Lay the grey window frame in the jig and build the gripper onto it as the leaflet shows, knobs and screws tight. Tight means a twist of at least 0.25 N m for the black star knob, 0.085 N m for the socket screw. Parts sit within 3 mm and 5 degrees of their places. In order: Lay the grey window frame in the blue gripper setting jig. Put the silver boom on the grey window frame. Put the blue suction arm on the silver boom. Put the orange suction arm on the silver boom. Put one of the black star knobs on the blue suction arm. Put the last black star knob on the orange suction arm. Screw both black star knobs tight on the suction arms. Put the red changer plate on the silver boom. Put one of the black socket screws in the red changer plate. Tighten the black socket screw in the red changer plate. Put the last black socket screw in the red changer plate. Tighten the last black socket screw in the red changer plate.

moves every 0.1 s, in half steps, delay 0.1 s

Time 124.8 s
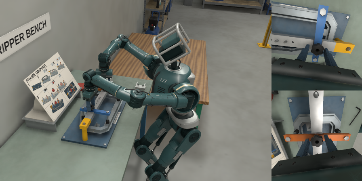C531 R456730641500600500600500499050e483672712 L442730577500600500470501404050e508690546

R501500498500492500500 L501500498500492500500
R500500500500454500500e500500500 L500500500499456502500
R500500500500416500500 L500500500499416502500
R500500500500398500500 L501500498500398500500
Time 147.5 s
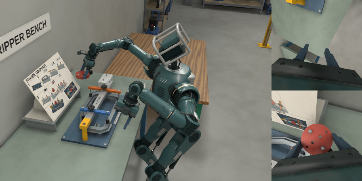C531 R416723669460590483460500592100e492683730 L486707507463592484592534482055e569691494

R522490461498464499500
R520492460498464499500
R520494460500464500500
R520494460500464500500
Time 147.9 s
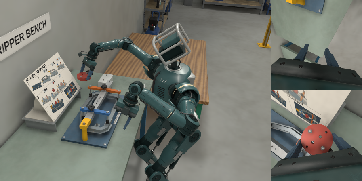C531 R420722661465590473439500579100e491683729 L486707507463592484592534482055e569691494

R521492463500462500500
R521492463500462500500
R521494463500464500500
R520494462499466502500
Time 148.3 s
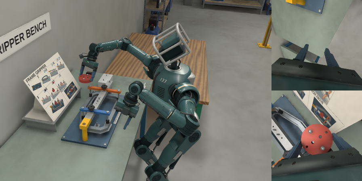C531 R424721653474590465419500559100e488684727 L486707507463592484592534482055e569691494

R521496463500464500500
R520496466498466499500
R513496479498480499500
R504496493500494500500e499492496
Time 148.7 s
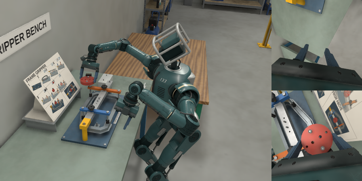C531 R428721646483590459408500539100e486684724 L486707507463592484592534482055e569691494

hold
hold
R510498486500484500500
R519496470500470500500
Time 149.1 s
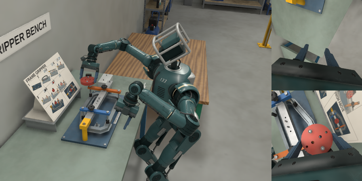C531 R429720644485590459406500534100e485683723 L486707507463592484592534482055e569691494

R521496463500464500500
R521496463499464502500
R523498465500464500500
R523496465500464500500
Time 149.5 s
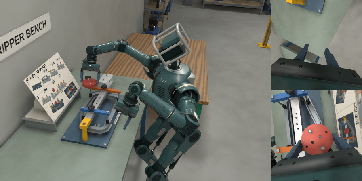C531 R433720636497590456400500507100e482683717 L486707507463592484592534482055e569691494

R521498464500464500500
R521498464498464499500
R523498465498464499500
R522498467499464502500e484498464
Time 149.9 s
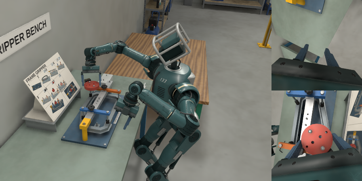C531 R439721627511590457403500475100e478684710 L486707507463592484592534482055e569691494

R522498467499464502500e486492463
R521500464500464500500
R520500466500464500500
R522502467500464500500
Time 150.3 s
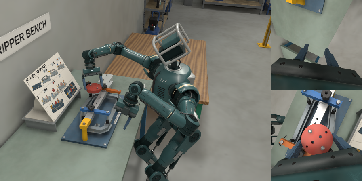C531 R442721620521590462412500452100e474684702 L486707507463592484592534482055e569691494

R522500467500464500500
R520500466500464500500
R520502468500466500500
R519504472498468499500
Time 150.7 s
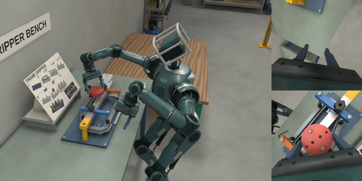C531 R447722613531590469428500430100e471685692 L486707507463592484592534482055e569691494

R515510477498474499500
R508516486500484500500
R504514493500492500500
R502508499
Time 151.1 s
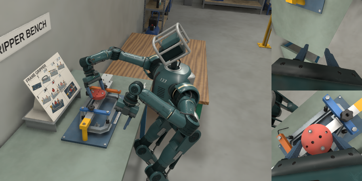C531 R449725609535590473439500421100e470687687 L486707507463592484592534482055e569691494

R500502500
hold
R499498502
hold
hold
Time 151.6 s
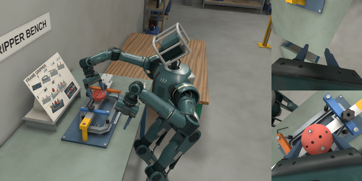C531 R449726609535590473439500421100e470687687 L486707507463592484592534482055e569691494

hold
R500498500
R500502500499500502500
R502506501
R502510501
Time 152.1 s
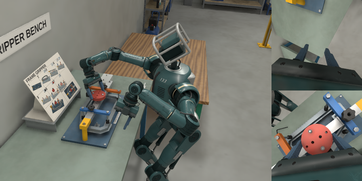C531 R449727609534590473439499421100e470687687 L486707507463592484592534482055e569691494

R501512502
R501512502
R502514501
R501516498
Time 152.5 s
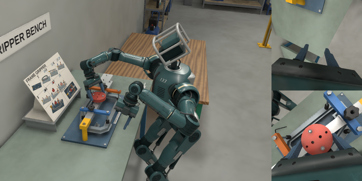C531 R450731610534590473439499421100e470689688 L486707507463592484592534482055e569691494

R500514500
R499510502
R499504502
hold
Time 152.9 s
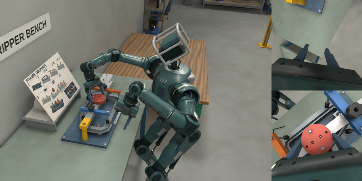C531 R450733609534590472439499421100e470690688 L486707507463592484592534482055e569691494

R499500502
R500500500500500500500
hold
hold
R500504500500500500514
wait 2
